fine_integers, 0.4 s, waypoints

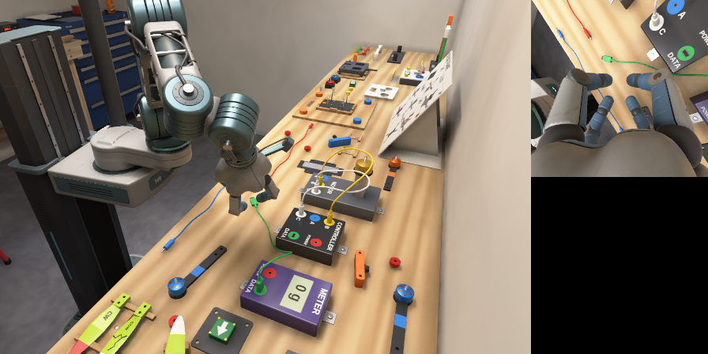R 476 -125 116, -9 49 -87, -11 -87 -48, 40, tips 0 -29 158, 29 0 158, 0 29 158, -29 0 158. Base. Camera 677 -719 570, -22 81 -55, 96 26 1
47610,-12469,11585,-26312,1108,1607,3971,0,-2922,15778,2943,0,15779,0,2949,15787,-2876,0,15772,0,0,0

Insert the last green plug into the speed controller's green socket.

45195,-5956,5974,-23232,5367,5519,3974,0,-2924,15775,2954,0,15775,0,2959,15783,-2889,0,15768,-3,0,-1
